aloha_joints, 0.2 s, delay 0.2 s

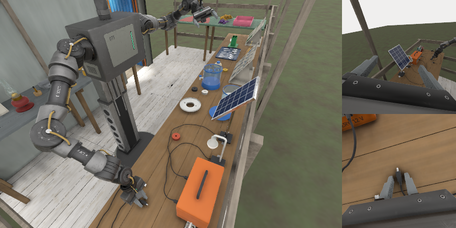R joints 52 56 -92 75 -31 -16 100, 532 -488 801, 36 0 -93, 2 -100 0, 30. L joints -23 75 58 117 -48 31 -113, 452 432 1370, 66 -73 -19, -74 -59 -32, 110. Torso joints 874. Camera 825 -646 1635, -39 62 -68, 87 50 -4
[-0.396, 1.306, 1.012, 2.051, -0.844, 0.548, -1.975, 1.00, 0.911, 0.976, -1.601, 1.309, -0.543, -0.275, 1.739, 0.27, 0.874]

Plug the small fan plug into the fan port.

[-0.395, 1.305, 1.013, 2.051, -0.844, 0.549, -1.975, 1.00, 0.904, 0.962, -1.601, 1.285, -0.535, -0.268, 1.732, 0.27, 0.874]
